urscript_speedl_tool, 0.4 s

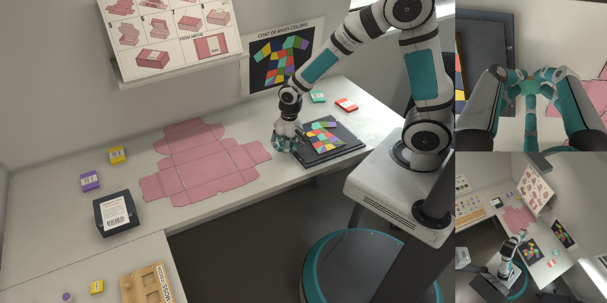R 177 840 906, 0 100 1, -90 0 44, 31, tips 0 -22 147, 19 -6 146, 13 19 146, -16 21 147, -24 -8 147. Base. Camera 1688, -4 68 73, 100 6 0

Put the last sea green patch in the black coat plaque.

speedl(in_tool([-0.059, -0.007, 0.002, -0.01, 0.01, -1.33]), a=5)
rq_move(228)
set_thumb([0.000, 0.000, 0.000])
set_index([0.000, 0.000, 0.000])
set_middle([0.000, 0.000, 0.000])
set_ring([0.000, 0.000, 0.000])
set_little([0.000, 0.000, 0.000])
set_base([0.000, 0.000, 0.000])
